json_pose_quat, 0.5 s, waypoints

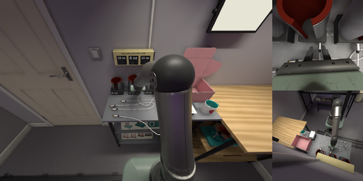R 588 134 924, 53 6 -85, 10 -99 0, 30. Base. Head -1 43. Camera 15 149 1471, 73 -1 -68, -1 -100 0
{"arm": {"position": [0.588, 0.134, 0.924], "rotation": [0.015, -0.960, -0.050, -0.275], "gripper": 0.030}, "base": [0.000, 0.000, 0.000], "head": [-0.015, 0.750]}

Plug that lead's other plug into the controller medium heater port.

{"arm": {"position": [0.574, 0.169, 0.944], "rotation": [0.081, -0.916, -0.296, -0.259]}, "head": [-0.017, 0.751]}
